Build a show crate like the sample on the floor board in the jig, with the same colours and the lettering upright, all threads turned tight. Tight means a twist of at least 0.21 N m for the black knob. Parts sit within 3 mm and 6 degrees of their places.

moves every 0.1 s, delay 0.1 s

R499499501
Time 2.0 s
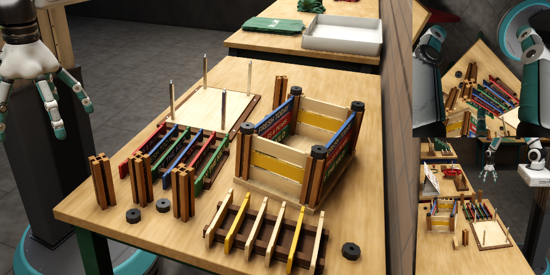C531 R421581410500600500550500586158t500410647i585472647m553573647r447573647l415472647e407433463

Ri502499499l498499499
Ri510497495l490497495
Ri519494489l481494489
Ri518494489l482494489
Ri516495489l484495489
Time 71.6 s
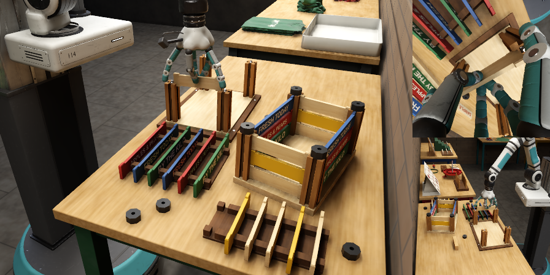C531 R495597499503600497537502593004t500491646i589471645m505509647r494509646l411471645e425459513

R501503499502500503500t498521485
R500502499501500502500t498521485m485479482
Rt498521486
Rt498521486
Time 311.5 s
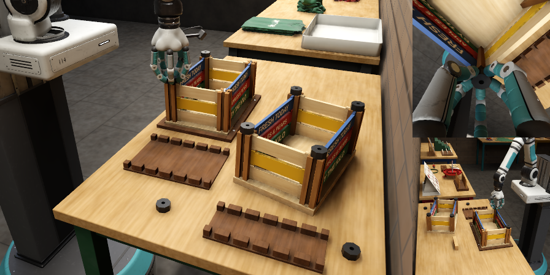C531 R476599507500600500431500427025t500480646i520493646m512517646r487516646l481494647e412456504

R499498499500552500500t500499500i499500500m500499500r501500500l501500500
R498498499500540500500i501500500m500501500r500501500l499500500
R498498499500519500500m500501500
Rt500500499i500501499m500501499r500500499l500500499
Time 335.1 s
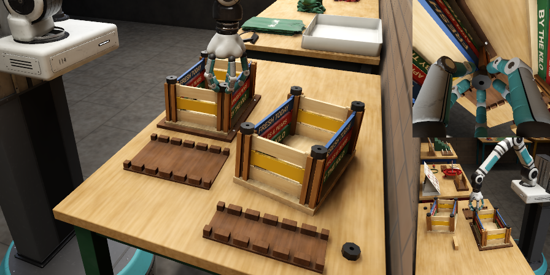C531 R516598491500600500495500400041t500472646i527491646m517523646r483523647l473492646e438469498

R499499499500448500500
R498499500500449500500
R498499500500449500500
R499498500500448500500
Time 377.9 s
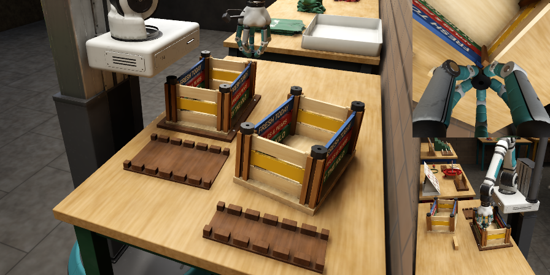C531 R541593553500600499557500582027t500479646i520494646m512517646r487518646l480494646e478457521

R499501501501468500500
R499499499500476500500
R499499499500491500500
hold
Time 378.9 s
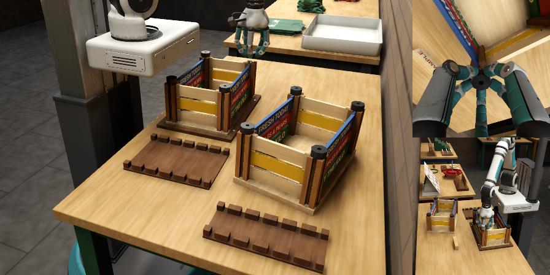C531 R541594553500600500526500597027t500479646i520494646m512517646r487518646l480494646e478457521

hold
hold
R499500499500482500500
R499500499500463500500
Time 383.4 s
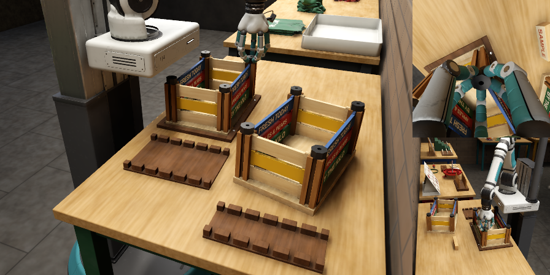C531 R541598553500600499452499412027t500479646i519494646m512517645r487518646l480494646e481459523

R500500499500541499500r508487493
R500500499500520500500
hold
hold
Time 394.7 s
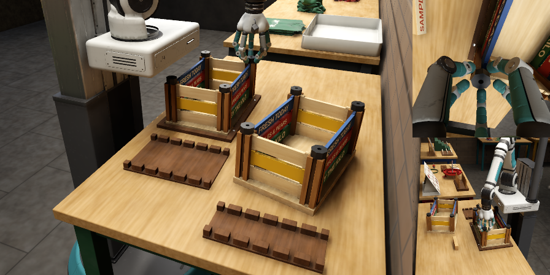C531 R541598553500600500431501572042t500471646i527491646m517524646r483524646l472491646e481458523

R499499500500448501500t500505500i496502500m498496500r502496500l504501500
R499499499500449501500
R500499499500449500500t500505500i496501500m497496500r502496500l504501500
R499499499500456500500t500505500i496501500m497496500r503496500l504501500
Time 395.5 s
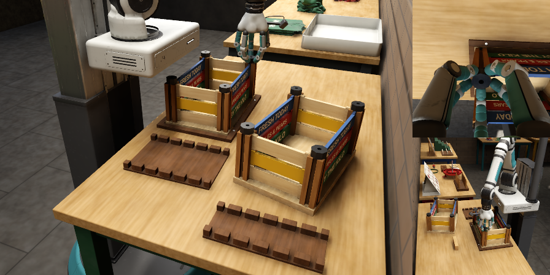C531 R541598553500600499404500472029t500478647i522493647m513518647r486518647l479493647e481458523

R499500500500508500500t500514494i484505491m491488492r511487491l515505492
R499500500500528500500t500522488i473509483m484479483r517477483l525508483
R499500499500545500500t500524486i469511479m481475479r519474479l530509480
R499499499500551499500i470511479l529507480
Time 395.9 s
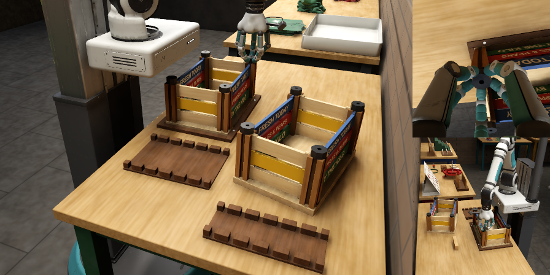C531 R541598553500600499400500509025t500480646i520493646m513516646r488517646l480495645e481459523

R498499499500552499500
R498499500501552499500l529506480
R499499500501552500500i471512479
R499499500500552500500
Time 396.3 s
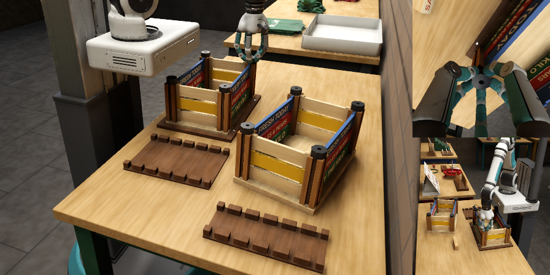C531 R541598553500600499444500583025t500480646i519493646m513516646r487517646l480495645e481459523

R499499500500552500500l529505480
R499499500500551499500
R499499500500551499500
R499499500500552499500
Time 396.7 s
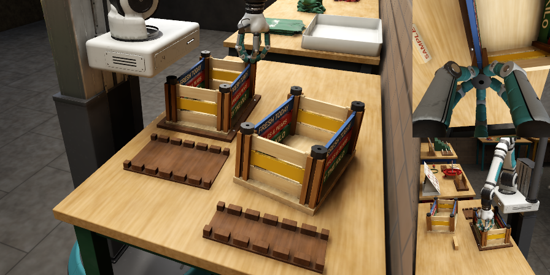C531 R541598553500600499518501598025t500480646i519493646m512516646r487517646l480494645e481459523

R499499500500552499500i472513480r518475480l529505481
R499499500501552499500
R499499500501552500500
R500499499500552500500
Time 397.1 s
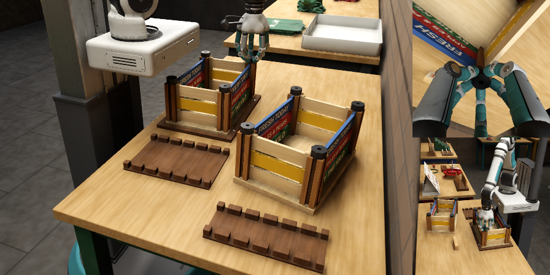C531 R541598553500600499583501556025t500480646i519493646m512516646r487516646l480494646e481459523

R500499499500552499500
R499499500500551499500
R499499499500551499500
R500499499500552499500
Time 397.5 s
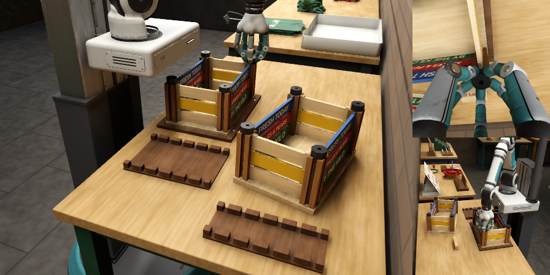C531 R541598553500600499598500482025t500480646i519493646m512516646r487516646l480494646e481459523

R499498499500552499500
R499498499500552500500
R499499499500552500500r520476479l529504480
R499499499500552499500
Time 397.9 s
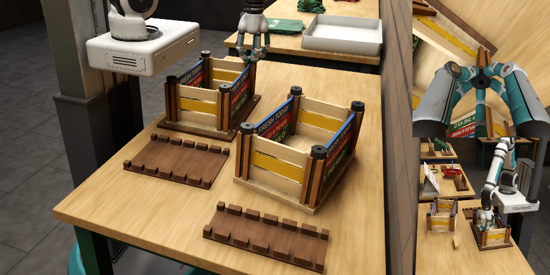C531 R541598553500600499564500424025t500480646i519493646m512516646r487516646l480494646e481459523

R499498499500551499500
R499498499500551499500
R499499499500552499500
R499498499500552500500
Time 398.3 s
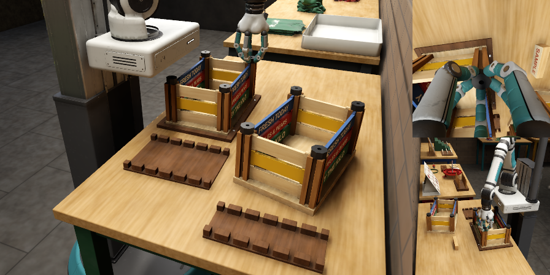C531 R541598553500600499482499402025t500480646i519493646m512516646r487517646l481494645e481459523

R499498499500552500500t500514493i482509489m488484489r512484489l519502490
R499498499500552499500t500502499i497502499m498497499r502497499l503501499
R499498499500543499500t500499500i501500500m500501500r500501500l499500500
R499499499500523500500
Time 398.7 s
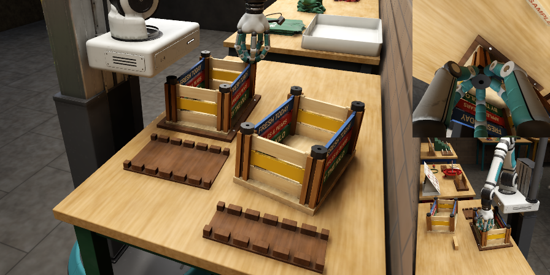C531 R541598553501600499427500431028t500479647i521493647m513517647r486518647l479494646e481459523

R499499499500507500500t500500499i500500499m500500499r500500499
Rt500500499i500500499m500501499r500500499l500499499
Rt500497499i503499499m502503499r498503499l497498499
Rt500493500i507499500m504506500r496506500l494497500
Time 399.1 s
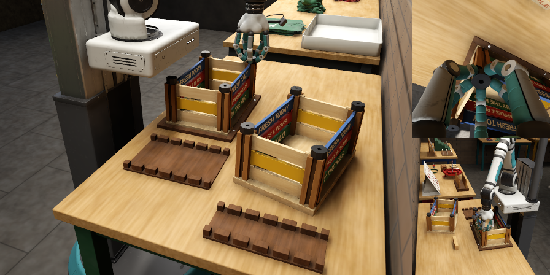C531 R541598553500600499423500436031t500477646i522492646m514519646r485519646l477493646e481459523

R499499500500499500500t500492500i507499500l493497500
R499499500500483500500t500495501i504500501m502503501r498503501l496498501
R499500499500462500500
R499500499500451500500t500501500r501500500
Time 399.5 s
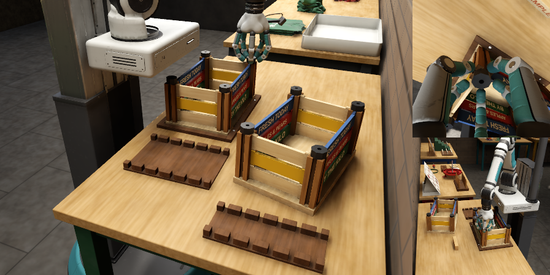C531 R541598553500600499444500417043t500470647i528491647m517523646r482524647l472491646e481459523

R499499499500448501500
R499499499500448501500
R499499499500448500500
R499499499500448500500
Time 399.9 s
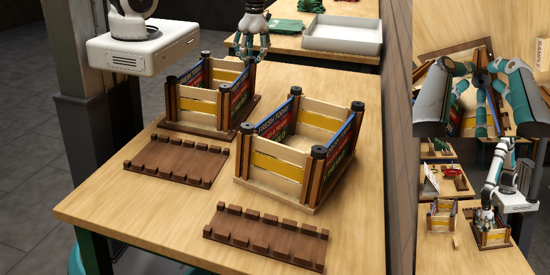C531 R541598553500600499519499402042t500471647i528491647m517523647r483524646l472491646e481459523

R499499500500449500500
R499499500500449500500
R499499499500448501500
R499499499500448501500
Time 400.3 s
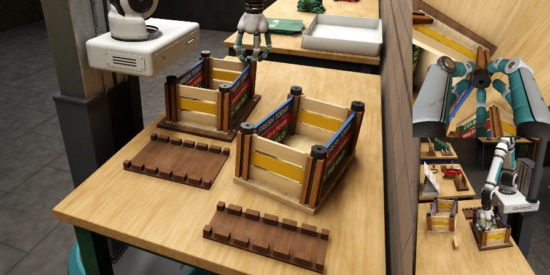C531 R541598553500600499583500444042t500471646i528491647m517523647r483524646l472491646e481459523

R500500499500448500500
R499500499500448500500
R499499499500449500500
R499499500500449500500
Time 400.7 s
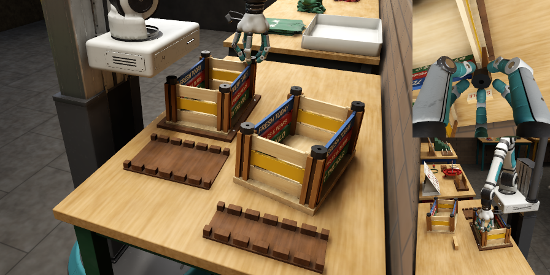C531 R541598553500600499598500518042t500471646i528491647m517523647r483524646l472491646e481459523

R499499500500448500500
R499499499500448500500
R499499499500448500500
R499499499499448500500
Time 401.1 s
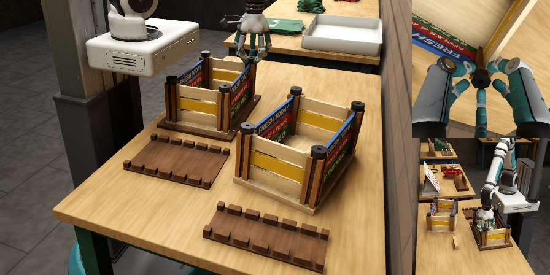C531 R541598553500600500556500583042t500471646i528491647m517523647r483524646l472491646e481459523

R499499500499449500500
R499499500500449501500
R500499499500448501500
R500499499500448500500
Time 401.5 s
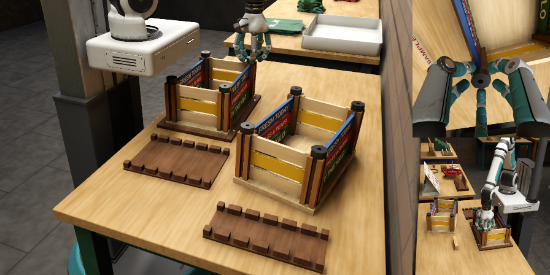C531 R541598553500600499482501598042t500471646i528491647m517523647r483524646l472491646e481459523

R499500499500448500500
R498500499500448500500
R499499499500449500500t500501500i499500500m499499500
R499499499500449500500t500504500i495501500m497496500r502497500l504502500
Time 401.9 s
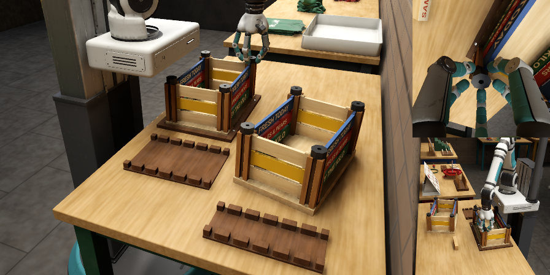C531 R541598553500600499418500557042t500471646i528491647m517523647r483524646l472491646e481459523

R499499499500448500500t500505500r502496500
R499499499500448500500t500505500i495502500m497496500r502496500l504502500
R499499500500450500500t500505500i495502500m497496500r503496500l505501500
R499499500500466500500t500505500i495502500m497496500r503496500l505501500
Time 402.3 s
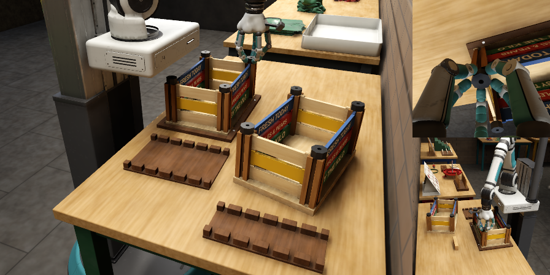C531 R541598553500600499401500483032t500477647i523493647m514519647r485520646l476492647e481459523

R499499499500486500500t500499500i495502500m497496500
Rt500499499i499500499m500499499r503496500l505502500
Rt500504499i495501498m498495498r502497499l503501499
R499500500500502500500t500514494i483505491m491485491r510487492l515505492
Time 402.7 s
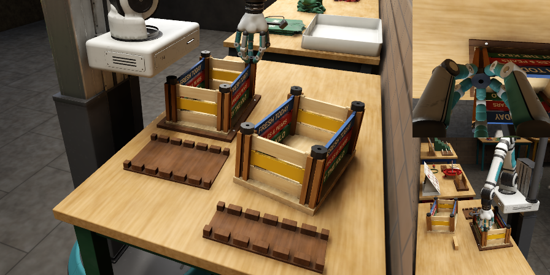C531 R541598553500600499404500471029t500476647i521494647m512519647r487517647l479493647e481459523

R500500499500518500500t500520490i475508484m485478485r514481485l523508485
R499499499500538500500t500518490
R499499499500549499500t500518490i475508484m486478484r514480485l522508486
R499499499500552499500t500520489i472508482m485476482r515478483l525509484
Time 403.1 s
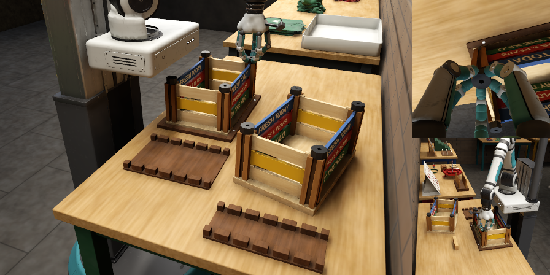C531 R541598553500600499402500518025t500479646i520494646m511518647r488516646l481493646e481459523

R499499499500552500500t500522487i470509479m483473479r517476481l527510481
R499499499500552500500t500523486i469510478m483472478r518475480l528511480
R499498499500552499500
R499498499500552499500t500523486r517475479
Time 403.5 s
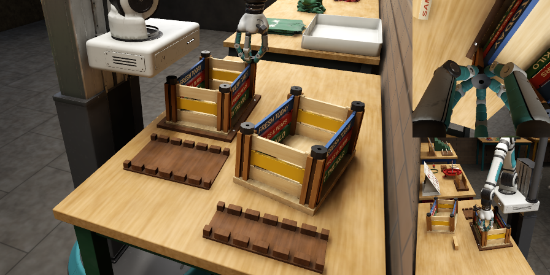C531 R541598553500600499443501582025t500479646i520495646m510518646r488516646l481493646e481459523

R499498499501552499500
R499498499501552500500
R499498499500552500500
R499498499500552499500
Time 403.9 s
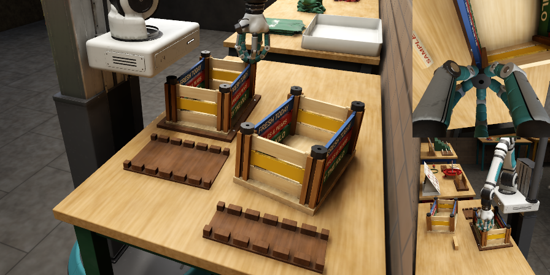C531 R541598553500600499528501596025t500479646i520495646m510518646r488516646l481493646e481459523

R499498500500552499500
R499498500500552499500
R499498499500552499500
R499498499500552499500
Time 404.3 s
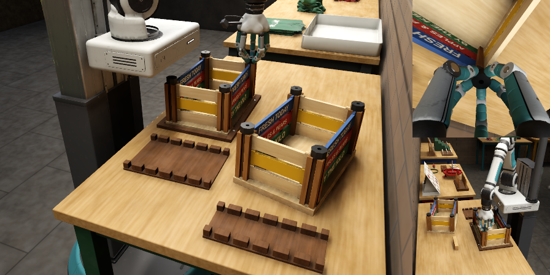C531 R541599553500600499588500548025t500479646i520495646m510518646r488516646l481493646e481459523

R499498500500552500500
R499498500500552500500
R499498499500552499500i469509478r517475480l527512480
R499498499500551499500
